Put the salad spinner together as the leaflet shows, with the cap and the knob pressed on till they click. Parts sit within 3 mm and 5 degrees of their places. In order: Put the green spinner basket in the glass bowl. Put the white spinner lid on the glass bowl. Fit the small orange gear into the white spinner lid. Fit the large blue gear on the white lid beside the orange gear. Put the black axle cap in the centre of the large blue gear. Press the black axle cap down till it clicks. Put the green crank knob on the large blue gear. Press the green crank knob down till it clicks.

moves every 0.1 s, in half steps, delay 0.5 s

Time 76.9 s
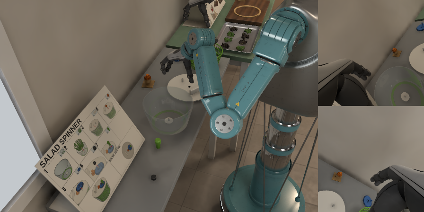C542 R536658565500600500422500563096t515488623i523605624m506606625e607626599 L512674490500600500578500437096t515512623i521394624m504394625e545672421

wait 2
Ri501500500
Ri502500500m501500500
Rm502500500
Rm502500500
hold
Ri501500500
hold
Ri500498501
R502510508t500505501i500491501m500494500e507498508 L495500488e502492483
R507524520500498500500t500511501i500486501m500488500e519502520 L486502472e507478458
R514544540500490500500t500512501i500488500m500488500e541516534 L475504450e521474441
R521566557500480500500t500513500i500490500m500488500e562532546 L465504428
R524578568500476500500t500512500i500489500m500488500 L459504413
R528582570500476500500t500512500i500489500m500488500 L456506407
R527582572500478500500t500507500i500496500 L454508406
R525582571500480500500t501515499i500495499m500494499 L454508406
R525582571500480500500t500501500i500497500m500498500 L454506406
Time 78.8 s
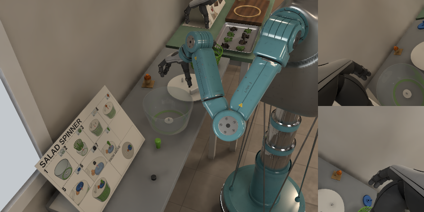C542 R537662569500600500420500560081t515498624i524592626m506596625e611627603 L509674485500600500578500437096t515512623i521394624m504394625e547669414

R525582571500478500500t499500500i500499500e563518519 L454506406
R527582572500478500500t501516497i499490499m500490498 L456506407
R525582571500480500500t500501500i500499500m500498500 L456506410
R526582569499478502500t501510498i500495499m500495499 L464504425
R524578568499474502500t499492501i501505500m500503501 L474504447
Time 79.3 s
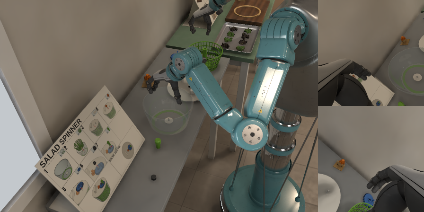C542 R544683587500600500410500543051t515514624i524580625m506581625e630637613 L497676461500600501578501437096t515512623i521394624m504394625e559667404

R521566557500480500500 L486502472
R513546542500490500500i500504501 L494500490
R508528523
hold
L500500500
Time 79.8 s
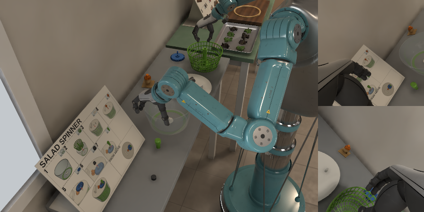C542 R551705605500600500403500525037t516523624i523574625m506575625e644642616 L486677438500600501578501437096t515512623i521394624m504394625e561665400

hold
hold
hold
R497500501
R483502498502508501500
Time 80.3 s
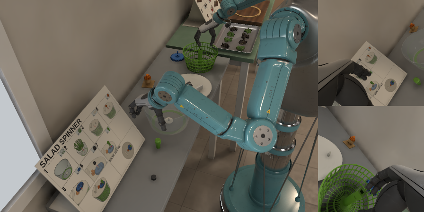C542 R554715614500600500401500515045t515517624i524578626m506577625e646644616 L484678434500600500578500437096t515512623i521394624m504394625e561664400

R467502493502518501500
R453504490500526500500
R448508492500530500500
R455518491500524500500e452516476
R469526494500516500500t500504500i500497500m500498500e464514478
R485528498502508501500t500509500i500491500m500492500e479514484
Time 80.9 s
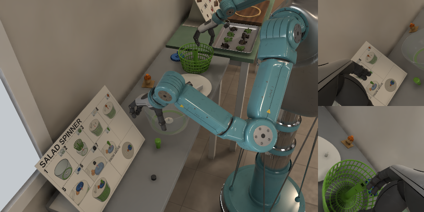C542 R552715614500600500402500519045t515517624i524578626m506577625e645644615 L485677435500600500578500437096t515512623i521394624m504394625e561664400

R496530500t500513500i500487500m500488500
R500530500t500511500i500487500m500488500
R500526500t500509500i500493500m500490500
Rt501500500i500495499m500495500
R500506500t501503499i500496499m500499499
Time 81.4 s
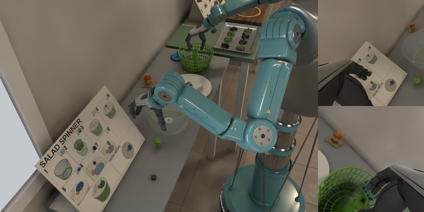C542 R541720612500600500407500538042t515519624i524576626m506576625e634649610 L484678434500600500578500437096t515512623i521394624m504394625e561664400

Rt501513495i499492497m500495497
Rt502523492i498489496m500492496
Rt502525491i498488496m500491496
R500492500i498487496m499490496
R500476500
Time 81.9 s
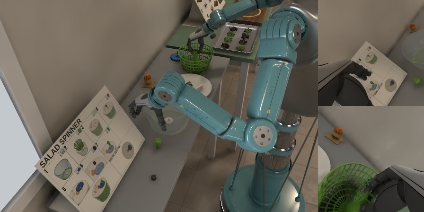C542 R541725612500600501408500538019t515529625i524563626m506562626e632652607 L484678434500600500578500437096t515512623i521394624m504394625e561664400

R499464502
R500462500t503524491
R500472500
R500484500
hold
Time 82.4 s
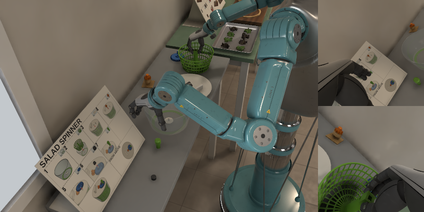C542 R541725612500600501408500538015t515531624i524561625m506562625e632652607 L484678434500600500578500437096t515512623i521394624m504394625e561664400

hold
hold
R497488485500504500500
R495474468500508500500
R492456445500518500500
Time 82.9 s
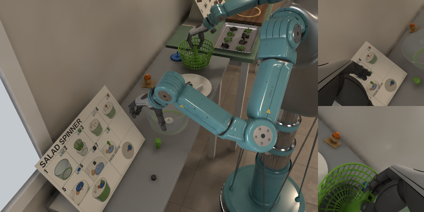C542 R541718612500600501408500538015t515531624i524561626m506562625e634649609 L484678435500600500578500437096t515512623i521394624m504394625e561664400

R491444429500526500500e476492494
R488436418498528499500
R489434416498528499500
R489434416500528500500
R489436416500528500500
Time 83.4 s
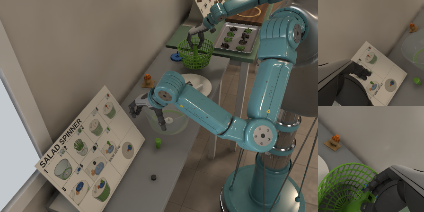C542 R541714608500600501409500542015t515531624i524561626m506562625e633649609 L484678435500600500578500437096t515512623i521394624m504394625e561664400

R490438419498530499500
R490440423498528499500
R492454441501520498500e450484466
R494470460501510498500
R498486483
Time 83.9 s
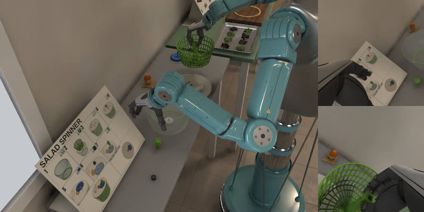C542 R538698587499600500423499564015t515531624i524562626m506562625e624647606 L484678435500600500578500437096t515512623i521394624m504394625e561664400

hold
hold
hold
B500500501
B502499507
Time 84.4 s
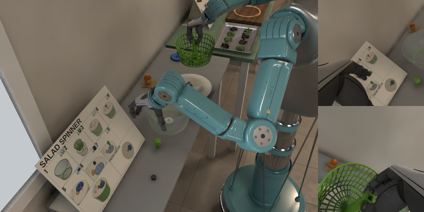C542 R536686572500600500435500576015t515531624i524562626m506562625e611645597 L484678434500600500578500437096t515512623i521394624m504394625e561664400

B505498518
B508497532
B511496545
B514495555
B516494563
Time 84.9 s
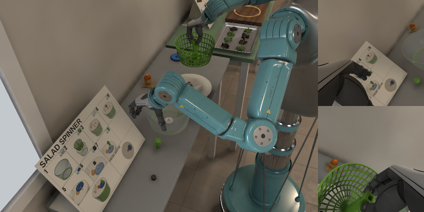C542 R535686571500600500435500576015t515531624i524562626m506562625e611645596 L485678434500600500578500437096t515512623i521394624m504394625e561664400

R500498500t504523491i498486495 B518494570
B519494574
B519494575
B518494573
B517494568
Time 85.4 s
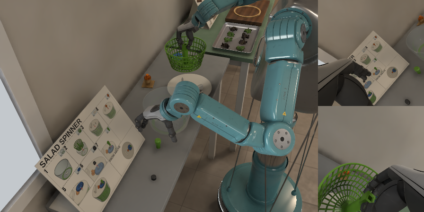C542 R522686561500600500424500565015t515531624i524562626m506562625e595645597 L493678417500600500587501450096t515512623i521394624m504394625e572664396

B516494562
B514495554
R500500500 B511496543
B508497531
B504499518
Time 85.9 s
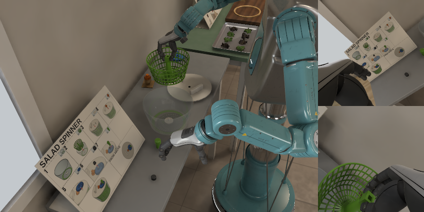C542 R501686537500600500409500541015t515532624i525561626m506562625e562644593 L513678392499600500597501476096t515512623i521394624m504394625e595664393

hold
hold
hold
hold
hold
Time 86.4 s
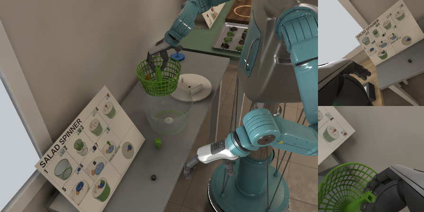C542 R492686521500600500403500525015t515532624i525561626m506562625e541645584 L528678379500600500600500493096t515512623i521394624m504394625e610664394

hold
R510504482500504500500
R518510464501510503500
R528516440501516503500
R535520428501520503500
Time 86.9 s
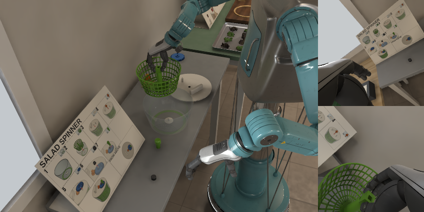C542 R492686520500600500403500525015t515532624i525561626m506562625e540645584 L528678379500600500600500493096t515512623i521394624m504394625e611664394

R533518436501518503500
R522512455501514503500e502498451
R512504479e497490476
R503500495e497492494
hold
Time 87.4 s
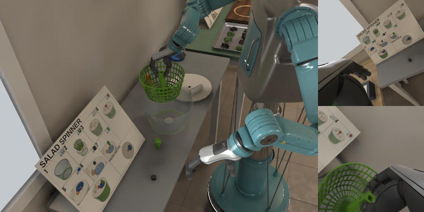C542 R496689512499600500406499533015t515532624i525561626m506562625e540647576 L528678379500600500600500493096t515512623i521394624m504394625e611664394

hold
Ri497485494
R500512500
R500534500499500502500e502506501
R500560500e507516499
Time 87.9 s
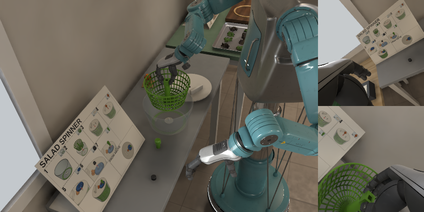C542 R500691504498600501409498541015t515532624i525561626m506562625e540647565 L528678379500600500600500493096t515512623i521394624m504394625e611664394

R500582500e515528494
R500594500
R502594501
R502576501
R501554498
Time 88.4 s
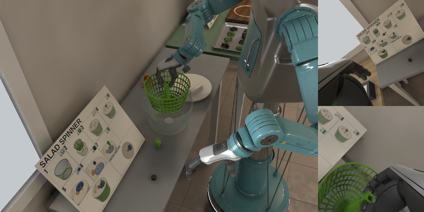C542 R500696504497600500409497541015t515531624i524561625m506562625e540648565 L529678379500600500600500493096t515512623i521394624m504394625e611664394

R501538498
R500530500
R500520500
R500508500
hold
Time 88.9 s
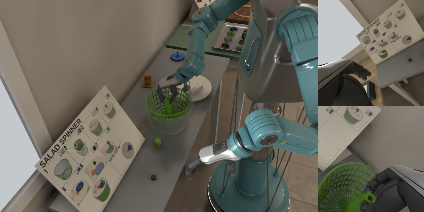C542 R500717504497600500409497541015t515531624i524561625m506562625e545656563 L529678379500600500600500493096t515512623i521394624m504394625e611664394

hold
Rt503518494i497489496m500492497
Rt501506498i499496499m500497499
Rt500499500i501500500m500501500
Rt500499500i501501500
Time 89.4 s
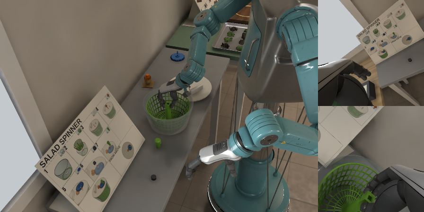C542 R500723504497600500409497541015t515531624i524561625m506562625e547659562 L529678379500600500600500493096t515512623i521394624m504394625e611664394

Rt500499500i500502500m500502500
Rt500498500i500502500m500503500
Rt500495500i500507500m500506500
R500498500t500493500i500509500m500508500
R500488500
R500476500501500498500
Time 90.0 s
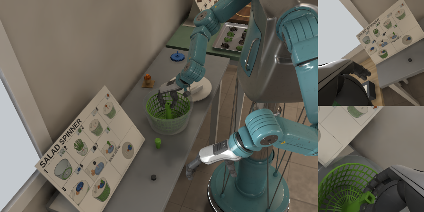C542 R500723504497600500409497541019t515529624i525562626m506563625e547659562 L529678379500600500600500493096t515512623i521394624m504394625e611664394

R497464501500500496500i499501500
R499454502498496495500t500497501i499502500m500502501
R503454506499484497500i500503500m500503501
R508460511501470498500i500502500m500503500
R514472519501464498500t501499500
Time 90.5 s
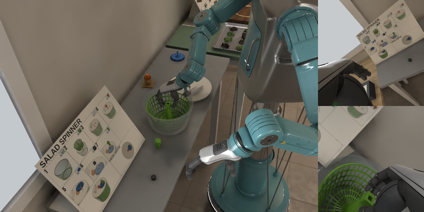C542 R500722504497600500409497540034t515523624i524572626m506571625e547659562 L529678379500600500600500493096t515512623i521394624m504394625e611664394

R518484526500462500500
R519492527500460500500
R519494527500460500500
R519496527500462500500e501482564
R521498528500462500500
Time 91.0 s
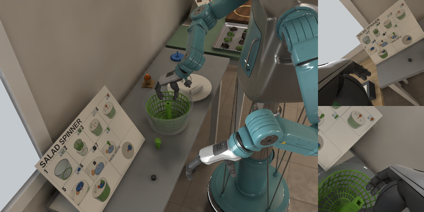C542 R501712505500600500405500530041t514519625i524575626m506575626e544655568 L529678379500600500600500493096t515512623i521394624m504394625e611664394

R524500531499462497500
R525502534499460497500
R525502534500460500500
R526502535500462500500
R528502536500462500500e515474559
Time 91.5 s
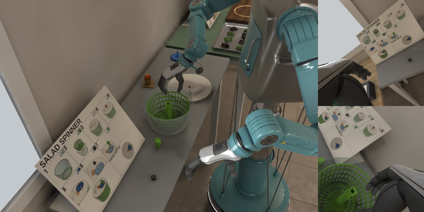C542 R506709512499600500400499496042t515519625i524575626m506576625e544652585 L529678379500600500600500493096t515512623i521394624m504394625e611664394

R525500537500462500500
R525502537500462500500
R526502535501462498500
R526502535501460498500
R526502535500460500500
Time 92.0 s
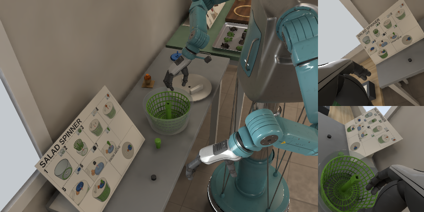C542 R513709520500600500408500461042t515519625i524575626m506576625e547648602 L529678379500600500600500493096t515512623i521394624m504394625e611664394

R526502535498462499500
R526500535498462499500
R525500537501462498500e506450526
R526502535501460498500e499442518
R526504535501460498500e495442509
